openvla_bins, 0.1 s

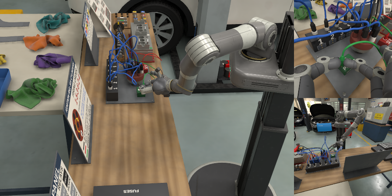R -15 -68 1907, -73 -3 69, 61 -47 63, 4, tips 0 -17 159, 30 95 176, 0 11 161, -30 95 176. Base. Camera 1171, 3 -80 -60

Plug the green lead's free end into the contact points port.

125 125 133 130 128 129 0 128 128 128 128 128 128 128 128 128 128 128 128 128 128 128
